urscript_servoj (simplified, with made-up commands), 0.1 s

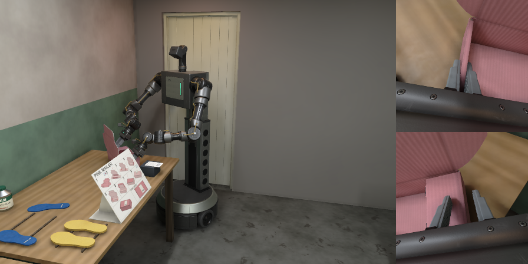R joints 42 21 -71 95 -16 -82 96, 598 -118 90, 69 -14 -71, -20 -98 0, 40. L joints 27 17 -37 83 -19 -54 46, 649 150 47, 65 -15 -74, -23 -97 0, 9. Torso joints 744. Base. Camera 1607 1809 816, -66 -69 -28, -72 69 1
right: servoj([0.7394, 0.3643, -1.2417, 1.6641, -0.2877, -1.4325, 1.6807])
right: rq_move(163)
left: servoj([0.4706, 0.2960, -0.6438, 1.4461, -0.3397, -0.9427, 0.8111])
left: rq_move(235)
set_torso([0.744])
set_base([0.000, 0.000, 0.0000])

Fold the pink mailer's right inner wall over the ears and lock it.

right: servoj([0.7488, 0.3350, -1.2536, 1.6100, -0.2612, -1.4485, 1.6978])
right: rq_move(162)
left: servoj([0.4739, 0.2943, -0.6353, 1.4339, -0.3582, -0.9196, 0.8080])
left: rq_move(255)
set_base([0.000, 0.000, 0.0004])
